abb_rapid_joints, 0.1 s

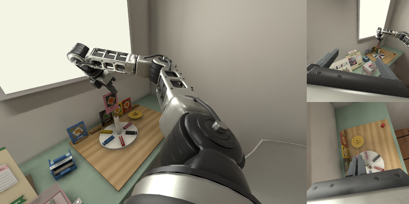R joints 111 66 -100 86 -113 115 115, 429 -520 248, -11 -53 -84, -97 24 -2, 3. L joints 19 58 46 135 -63 74 -11, 304 240 439, 60 -79 -11, -79 -57 -22, 110. Torso joints 332. Base. Head -70 28. Camera 70 -86 473, 29 -83 -47, -94 -33 0
T_ROB_R: MoveAbsJ [110.7,66.3,-99.6,86.2,-113.1,115.3,114.7], vmax, fine, tool0;
T_ROB_R: g_MoveTo 2.8;
T_ROB_L: MoveAbsJ [19.2,57.9,45.7,134.9,-62.6,73.6,-10.6], vmax, fine, tool0;
T_ROB_L: g_MoveTo 110.0;
Set_torso [332.1];
Set_base [0.0,0.0,0.0];
Set_head [-70.4,28.3];

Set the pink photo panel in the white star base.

T_ROB_R: MoveAbsJ [114.9,72.7,-102.6,89.0,-114.6,115.4,109.6], vmax, fine, tool0;
T_ROB_R: g_MoveTo 0.0;
Set_head [-70.3,28.3];
